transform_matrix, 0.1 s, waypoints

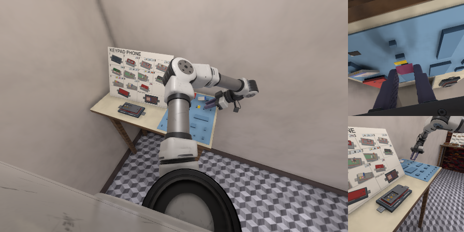R 772 -39 43, 7 69 -72, -99 10 0, 25. Camera 244 20 531, 62 17 -77, 27 -96 0
matrix: -0.073 -0.995 0.070 0.772 -0.713 0.101 0.694 -0.039 -0.698 0.000 -0.717 0.043; gripper: 0.025

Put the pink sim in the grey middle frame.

matrix: -0.069 -0.995 0.072 0.765 -0.700 0.100 0.707 -0.024 -0.711 -0.001 -0.703 0.054; gripper: 0.023
